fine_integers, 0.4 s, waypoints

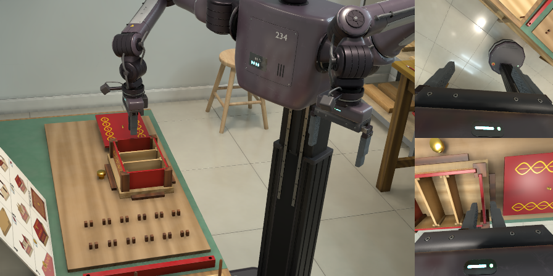R 259 -411 126, 0 0 -100, -51 -86 0, 23. L 360 363 425, 0 0 -100, 0 -100 0, 110. Base. Camera 1466 938 1103, -66 -57 -48, -67 74 6
25887,-41121,12560,30319,-8221,21,2305,36015,36310,42480,31397,-15,-42,11000,0,0,0

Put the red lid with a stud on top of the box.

18373,-54242,10239,30320,-8367,10,2305,36067,36240,42513,31403,-16,-54,11000,-8,-4,-1
